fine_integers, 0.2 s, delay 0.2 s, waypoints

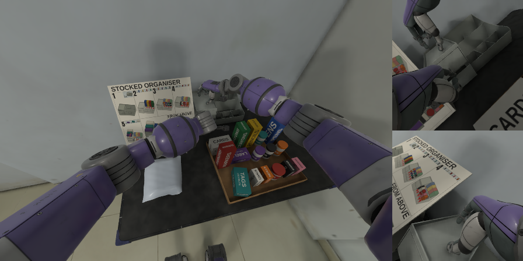R 721 -159 897, 30 22 -93, 74 55 37, 29, tips 15 16 125, 15 77 125, 6 44 75, -10 40 66. L 569 -132 803, 6 -2 -100, -99 15 -6, 0, tips 32 -78 95, 29 -121 117, 5 -40 64, -10 -38 58. Base. Head -11 50. Camera 157 -14 1320, 63 -12 -77, -18 -98 0
72057,-15903,89722,13149,26104,5027,2869,1498,1646,12469,1529,7659,12540,616,4372,7457,-1005,4011,6634,56909,-13234,80339,-20283,23525,-779,0,3248,-7835,9467,2870,-12078,11661,514,-4001,6365,-1001,-3764,5849,0,0,0,-1843,8723

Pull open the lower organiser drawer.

71961,-15928,89164,13087,26135,5128,3438,1629,1089,12526,1521,7678,12541,615,4376,7496,-1005,3956,6595,55459,-13308,79710,-20189,23792,-407,0,3241,-7840,9472,2955,-10401,12398,512,-4003,6356,-985,-3734,5902,-7,21,-2,-1836,8722
